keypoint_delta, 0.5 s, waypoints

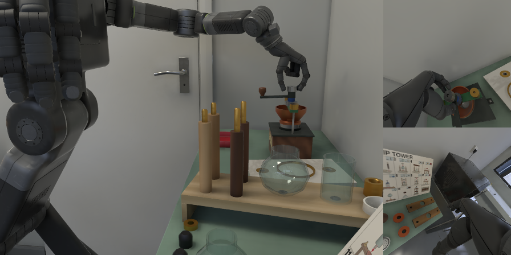R -111 28 279, 0 100 0, 36 0 -93, 96, tips 15 -12 123, 21 106 124, 4 106 125, -13 107 122, -28 104 102. L 303 152 1004, 0 100 -1, -100 0 -6, 34, tips 15 -22 124, 23 -71 125, 6 -72 125, -10 -41 66, -21 -39 60. Base. Camera 377, -1 26 96, 100 3 0

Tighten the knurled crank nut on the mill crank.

R500500499 L501500497538500461464500548t501499500i500500500m500500500r500500500l500500500 B500500500
